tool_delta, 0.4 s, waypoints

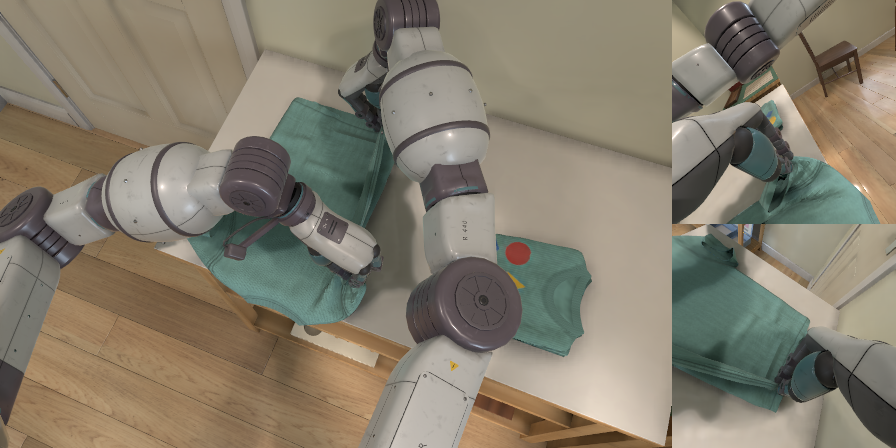R 31 920 611, 32 93 -17, -84 36 40, 0, tips 19 53 153, 31 64 156, 6 63 154. L -26 870 288, 9 100 -4, -93 10 35, 0, tips 22 -49 154, 31 -65 155, 5 -60 154. Base. Camera 1743, -5 92 40, 100 6 0

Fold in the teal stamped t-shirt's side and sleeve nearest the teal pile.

R500500500t507535484i497473487m500490495 L498502470502501502500t504464483i497525488m502511494
